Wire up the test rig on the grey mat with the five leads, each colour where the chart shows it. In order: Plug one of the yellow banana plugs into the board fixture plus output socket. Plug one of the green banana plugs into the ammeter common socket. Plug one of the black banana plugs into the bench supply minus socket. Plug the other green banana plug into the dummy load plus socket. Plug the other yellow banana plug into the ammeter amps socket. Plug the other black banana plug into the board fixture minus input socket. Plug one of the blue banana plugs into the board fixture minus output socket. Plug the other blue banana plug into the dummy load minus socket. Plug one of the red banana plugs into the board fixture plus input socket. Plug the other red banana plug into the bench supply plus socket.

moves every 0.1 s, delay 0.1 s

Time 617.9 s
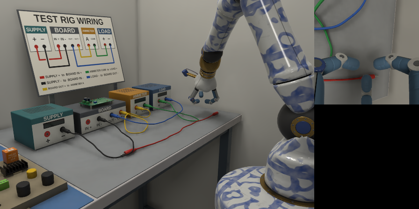C514 R545562520501583556589474537026t500479632i518510633m482511633e551467417

R523511487500528498500
R516514495500527498500
R508513501500522499500
R503510503500515499500
R502505502500507499500
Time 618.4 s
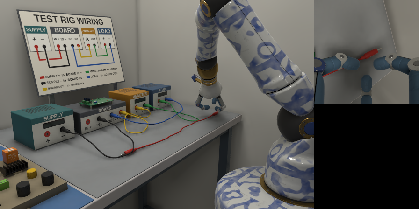C514 R555568515525583550596473495026t500479632i518510633m482511633e532475413

hold
hold
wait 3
R500499501
hold
hold
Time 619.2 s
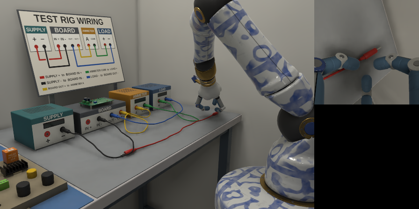C514 R555568515528583549596472492026t500479632i518510633m482511633e528478414

hold
R500501502500503500500
R501503504500506500500
R501506505500509500500
R502509506500511500500
R502511505500510500500
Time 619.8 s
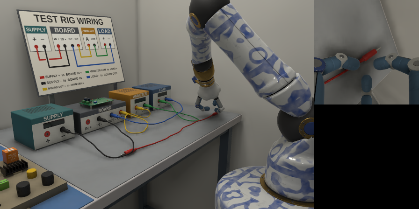C514 R555570517532583546595472485026t500479632i518510633m482511633e525482416

R503511505500508500500
R503509503
R502507502
R501505501
R500503501
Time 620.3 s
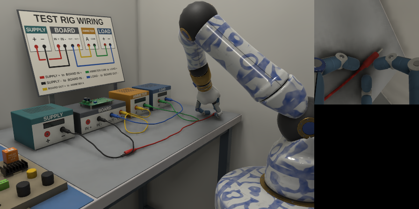C514 R557575519537583542592472474026t500479632i518510633m482511633e520488420

hold
hold
hold
R500501500t500504501i495497500m505497500
R500503500
R501504500t500504500i495497499
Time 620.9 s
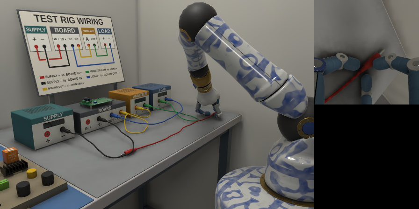C514 R557576519537583542593472474022t500481633i516509633m483510633e520488421

R501504500t500505499i495497499m505497499
R502504500i495497500m505497500
Rt500505500
Rt500504500i500501500m504497500
Rt500504500m500500499
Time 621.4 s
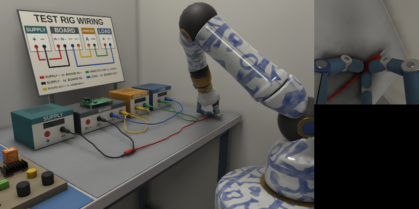C514 R557576519536583543593473474009t500487632i511507632m490506633e520488421

Rt500505500m500500499
Ri501500501
Rt500505500
Rt500501498i498498499m502497498
R501501500t500503497i496497498m505496497
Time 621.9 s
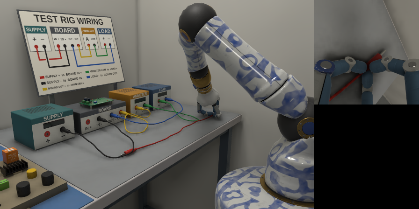C514 R557576519537583542592472474007t500492633i512508632m491507632e520489421

R501495500i495496498
R500486500t500504497i495496497m506495496
R499471500500498500500t500505497i496497498
R499458500500496500500i496498498m507495495
R500444501500493500500
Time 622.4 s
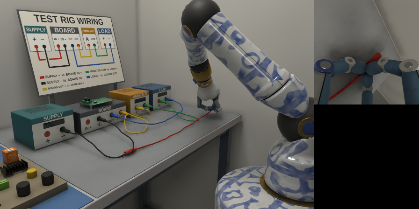C514 R557568519536583543593472476003t500491632i507504629m491507633e522486419

R500435502500491500500t500506496i497498498m508494494
R500432501500490500500t500507496i496498498m509493493
R500430501500490500500t500508495i495497497m510492492
R500430502500490499500
R500431502500489499500t500509494i494496496m511491491
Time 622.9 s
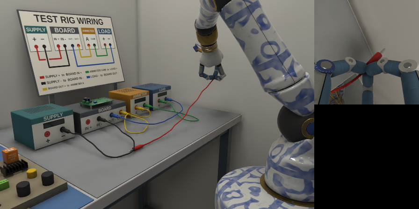C514 R556534520528583548596473492001t500492633i506504629m492507633e535472409

R499432502500489500500
R499431502500490500500
R499431502500490500500
R498432502499489500500
R498435501500489500500
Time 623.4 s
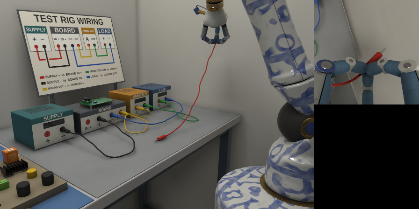C514 R556498520518583553596473510001t500492633i506504629m493507633e549465408

R495441500500489499500
R489452496500489500500
R483465492500489500500
R477482487500489500500
R470497483500489500500
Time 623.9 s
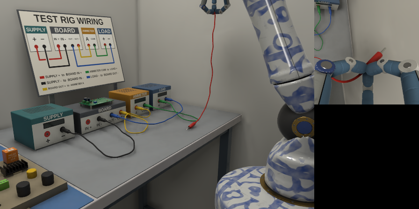C514 R551472518508583556592472528001t500492633i506504629m493507633e553466416

R464513479500489500500t500508495i495497497m509492492
R460525476500489500500t500507495i497498498m508493493
R458535473500489501500i496497498
R457540472499490501500t500508495i495497497m509492492
R456543471499490500500t500509494i494496496m510491491
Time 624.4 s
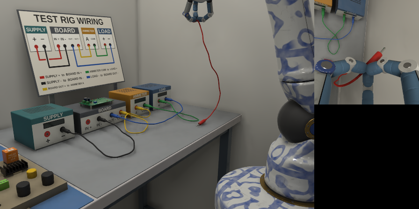C514 R531484506497583556585472546001t500492633i506504630m493507633e560461402

R454544471500489500500i493496495m511491490
R455544471500489500500
R456543472499489501500
R456544472499489501500
R456544472500489500500
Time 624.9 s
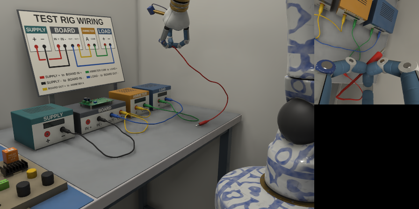C514 R507507492487583554574472561001t500492633i506504630m493507633e570459399

R455544472500489500500
R455544473499489501500e471504486
R457544473499489501500
R456544473500489500500
R456544473500489500500
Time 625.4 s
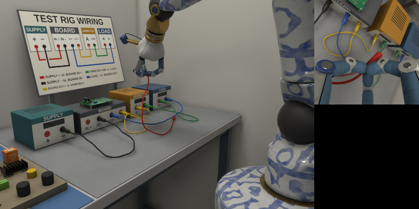C514 R483530477477583551561472574001t500492633i506504630m493507633e558461393

R455545473499489501500
R456545474499489501500
R456545475499489501500
R458543476499489501500
R461540479500489501500
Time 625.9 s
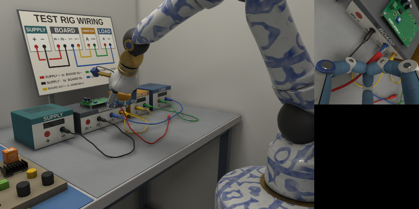C514 R459554463467583545545472585001t500492633i506504630m493507633e540468389

R470531486500489500500
R481520493500490500500
R491510499499492501500
R496504501499494501500
Rt500507495i496497498m508493493
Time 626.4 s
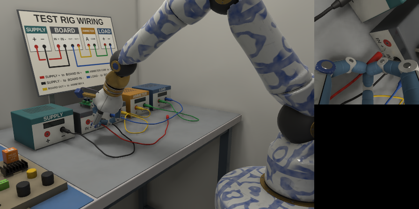C514 R448566458460583539531472591001t500492633i506504630m493507633e530474392

hold
hold
R500500501
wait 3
R500500501
hold
hold
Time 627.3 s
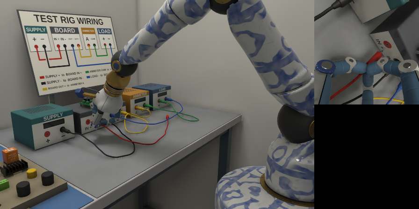C514 R447566458459583538529473592001t500492633i506504630m493507634e530474394

R500500500
hold
R499500500501499500500
R499499500501499501500
R498498499501499502500
R498498499501499502500
R498500501501499501500
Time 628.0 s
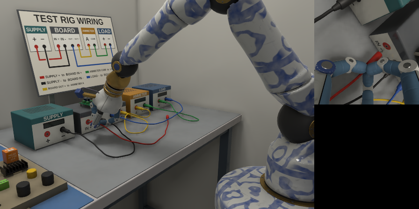C514 R447566458457582538529472592001t500492633i506504630m493507634e531473394

R498501503501499501500
R498503504
R499503504
R498503504
R499503504
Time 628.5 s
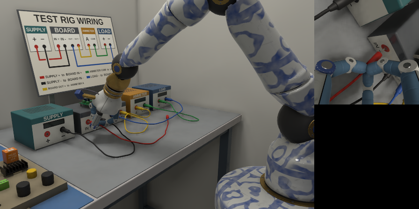C514 R446567460456581539528471592001t500492633i506504630m493507634e530474395

R498502503
R496500504t500508495i495497497m509492492
R494499504t500509494i494496496m511491491
R493499505t500510493i494496495m512491489
R492499506m513491489
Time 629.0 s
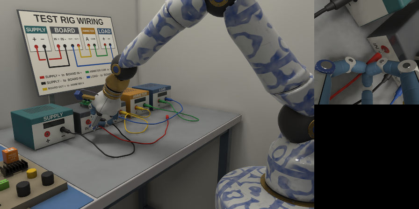C514 R445567460456581539528471592001t500491634i505503629m491506634e529475396

R491499508
R491499509
R493501507
R494499505
R493500506
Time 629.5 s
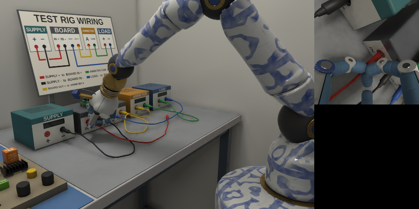C514 R443567462456581539528471592001t500491633i505503629m491506634e527476398

R493500506
R492499506
R492500507
R491500508
R490500509
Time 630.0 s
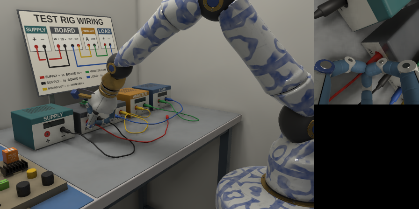C514 R442567463457581538528471592001t500491633i505503629m491506634e526477398

R488500509
R488500509
hold
hold
R495501504i496497497m515493491
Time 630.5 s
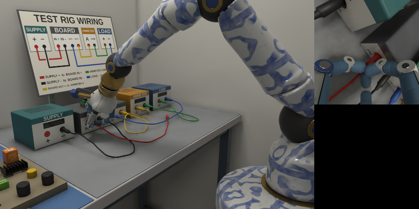C514 R441567463457582538528471592003t500490633i504503629m488505633e526477399

R500501500t500507495i500499499m511495493
R501501500t500497498i508504502m501501497
Rt500489499i514507504m493504499
R500499500t500488500m491505500
R503497498i511506504
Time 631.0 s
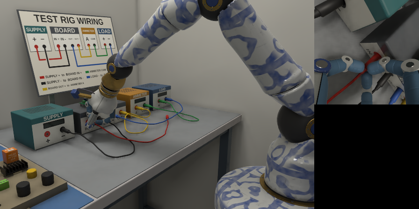C514 R441567463456581539528471592013t500484632i511507631m487508632e527477398

R505492497m496502501
R509489496500501500500i505503501m499500500
R522487497500504500500i501501500
R536486501500508500500t500501500i499500500
R548491505499515499500t500501500i499499500
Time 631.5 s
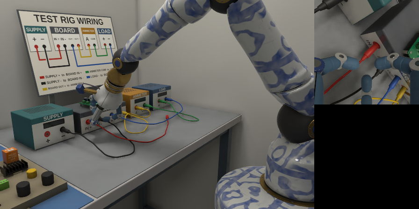C514 R449562462457581541531471590028t500478633i519511633m482511633e531473395

R553496508499521499500
R555499510500523499500
R556499511500524499500
R556500511500524499500
R555500511500524499500
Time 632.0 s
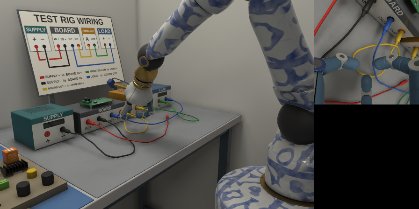C514 R477561466474582552562473574027t500479633i519511633m482510633e540468384

R554502512500525499500
R550505512500525499500
R539511513500524499500
R527516513499523499500
R514516511499519499500
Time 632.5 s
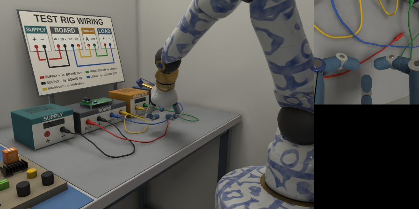C514 R502564473498582557587473542026t500479633i519511633m482510633e539470376

R505512507500513500500
R501506503500506500500
hold
hold
hold
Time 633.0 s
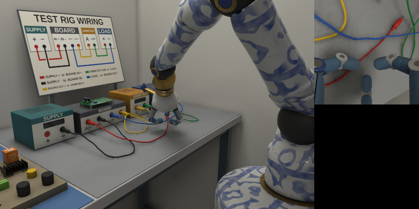C514 R504568475507583556592473528026t500479633i519511633m482510633e529476376

hold
hold
hold
R500499499
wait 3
R501503502
R501506505
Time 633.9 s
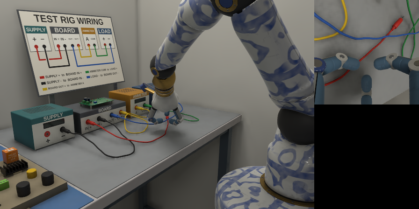C514 R504568475507583556592473528026t500479633i519511633m482510633e530476376

R502511508
R502513510500499499500
R502513509
R501511507
R501507504
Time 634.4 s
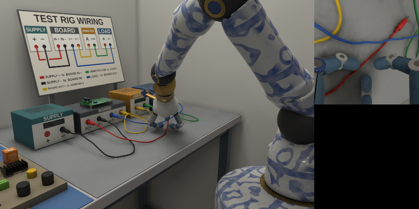C514 R505574479508583556591472529026t500479633i519511633m482510633e526478380

R500504502500499500500
R500502501
hold
hold
R501501501499500500500t500504500i495497500m504498500
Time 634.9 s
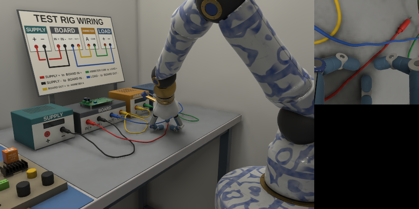C514 R505576480507583556591472530026t500479632i519511633m482510633e525479382

R501502501
R501503500t500504500m504498500
R500503500t500504500i495497499m504497500
R500503500t500504500i495497500m504497500
R501503500500500499500t500504500m504497500
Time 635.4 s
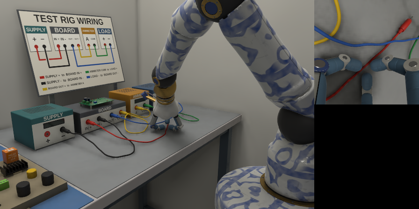C514 R505576480507583555591473530015t500484633i513507633m486509633e525478383

Rt500504500i496498500m504497500
Rt500504500i495497500m504497500
Rt500505500i495497500m504497500
Rt500505500i495497500m504497500
Rt500505500m504497499
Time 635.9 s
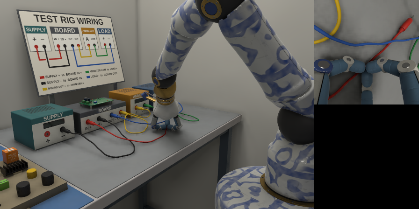C514 R505577480507583555591473530002t500490633i506503633m492505633e525478383

Rt500505500m504497499
Rt500505499i495497498m505496499
R500496498t500506499i494497498m505496499
R500492494501500500500t500506499m506496499
R499490483t500507498m506496497
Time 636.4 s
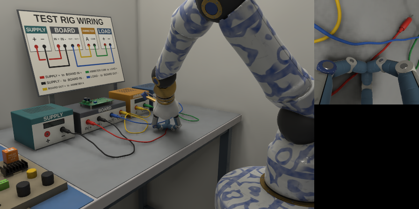C514 R505576479507583555591472530000t500493635i506504636m494504635e525478382

R499491473t500506496i492495494m507495494
R500495467t500509493i487492489m512492490
R500498465t500502497i497498496m503497497
R499500464
R500501464m503497497
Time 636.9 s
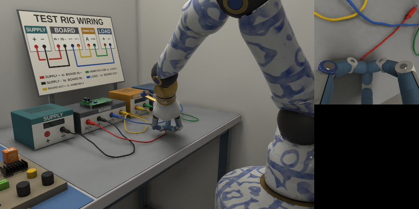C514 R505573464507583556591472530000t500493635i506504636m494504635e531477369

R500503468t500504497i495497496m504497496
R500504473i495497496
R500505481m505496496
R500505489
Ri495497496
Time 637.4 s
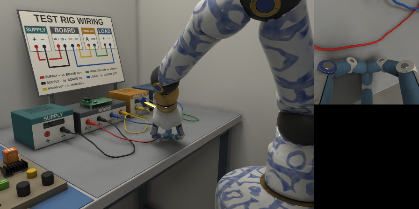C514 R505575450507583556591472530000t500493634i507504635m494504635e536479357

R500501499
hold
Ri495498496
Rm505497496
hold
Rt500503497
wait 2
Ri495498496
Rt500497503i501501501m499500501
Rt500470515i525515514m475514514
Rt500441515i553531514m447530514
Rt500439509i558534509m442533509
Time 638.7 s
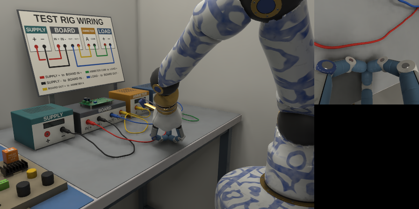C514 R505575449508583555591472530009t500487638i510506638m490506638e536479356

Rt500437501m441532499
R500510500500500499500t500433493m440530491
Rt500432487m439529484
Rt500429481i501500499m440526479
R497501501t500433479i497498499m446517477
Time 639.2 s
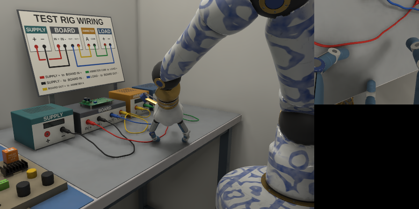C514 R506571450507583556591472530102t500457649i568540647m458537651e538478356

R496502501t500434479m468504484
Rm513489507
R499504500501500498500t500488492m525486514
R500501500t500502501m524488513
Rt500510506m514493506
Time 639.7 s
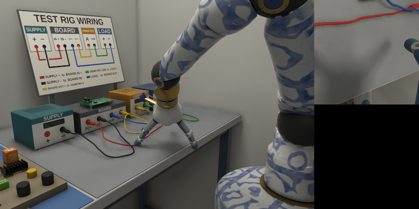C514 R505571450507583556592473530142t500393631i565538647m421544641e539478356

Rt500516509
Rt500525516i493496502m511494504
Rt500528516i491495502m512492504
Rt500526514i491494502m513492504
Rt500523510
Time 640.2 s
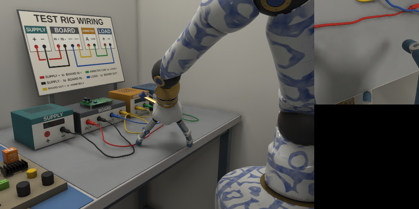C514 R504570449505583555592474530142t500403638i560535648m434540646e540477356

Rt500521509i496497501m510492503
R502502503t500521508i495497501m512491503
R503497503t500520507i495497501m513490503
R502490503t500519506i494497500m514490503
R500481502t500514503i493496500m516490502
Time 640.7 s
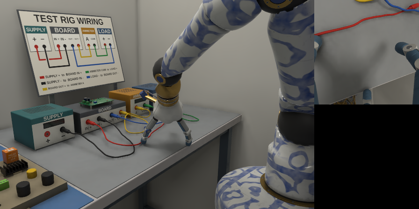C514 R505570449505584554592475530126t500420647i552530649m437537647e541476357

R498475500499500499500t500498498i514508497m491505498
R494474498495500500500t500495497m487508497
R494483499495500500500
hold
Rt500498499
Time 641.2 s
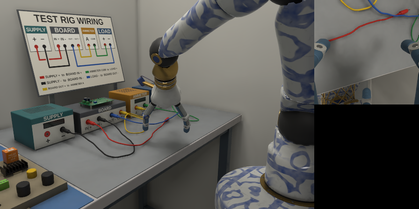C514 R503559449506586551592475531129t500426647i562536647m438536647e546473358

R500500500
Rt500500499
R497499499497500501500t500501500
R493499498493500501500
R487499497488501501500
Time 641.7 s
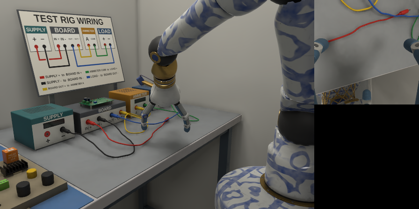C514 R503559449506587550592475532133t500425646i564537647m436537647e546473359

R481499495482501502500
R477498494477501503500
R476497494476501504500
R475497493476501504500
R474498493476501504500
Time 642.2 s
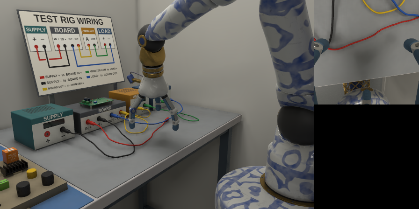C514 R493558446503598520593490536132t500426646i564537647m436537647e542468377

R475501494478501503500
R477507494484501503500
R483514494491500502500
R491520497496500501500
R497523499
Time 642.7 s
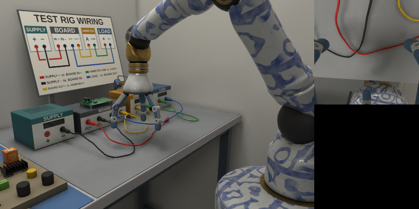C514 R481560441499599489593505535132t500426646i564537647m436537647e531473389

R500521500
R501515500
R501510500
R500505500
hold
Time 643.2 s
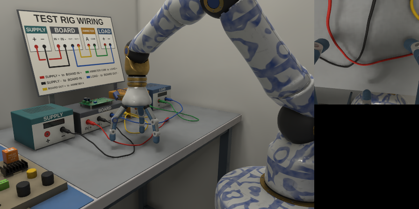C514 R480569441499599488593506535132t500426646i564537647m436537647e527476390

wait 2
R500501500
R501504501
R501505501500501501500
R500505500
R500505500500500500500
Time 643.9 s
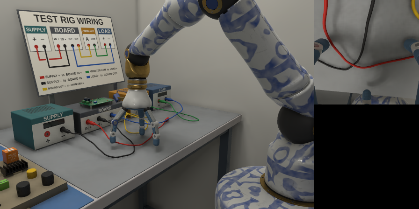C514 R480571441498599488594506535132t500426646i564537647m436537647e527476390

R500506500
R500500500
hold
hold
hold
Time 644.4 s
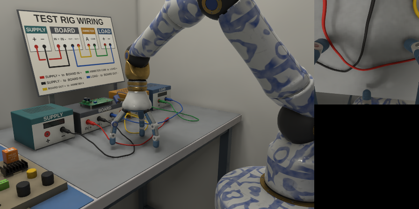C514 R480572441498599488594506535133t500426646i565537646m436537647e526477390

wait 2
R501500500
R504500497
R509500494
R516500489
R521500486
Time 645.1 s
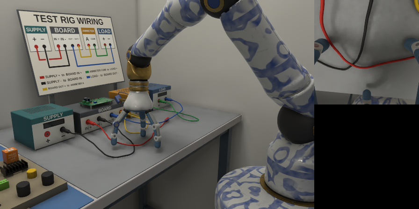C514 R482572440498599488594506535133t500426646i565537646m436537647e528475389

R524500484
R524500483i498501501
R523499481
R520499479
R515500476
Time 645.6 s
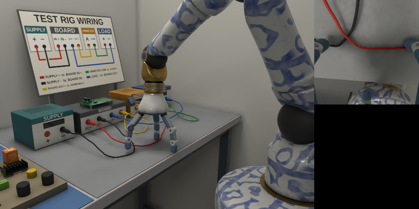C514 R493572431497599488593507535133t500426646i565538647m436537647e540468386

R507500474i500499500
R499500472
R492500472
R487499474
R484499475
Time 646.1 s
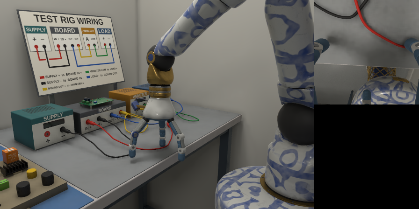C514 R496572418498599488594506535133t500426646i565538647m436537647e549464383

R483500475e494504487
R484500475e494505486
R484500476
R484500478
R487500482
